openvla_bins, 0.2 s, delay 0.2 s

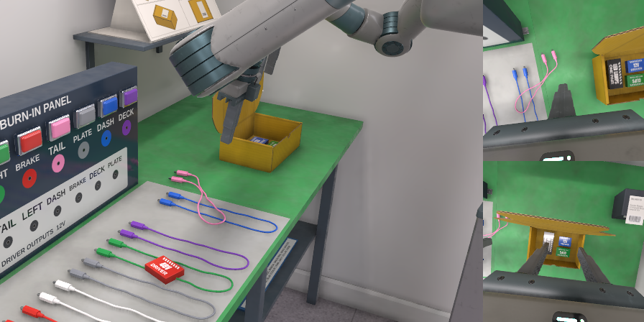R 62 -249 1560, -24 85 47, 43 -34 84, 73. L -36 -58 1368, -23 83 51, 43 -39 82, 0. Base. Camera 629, 7 -91 -40

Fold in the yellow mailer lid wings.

111 107 125 128 128 128 145 128 128 128 128 128 128 2 128 128 128
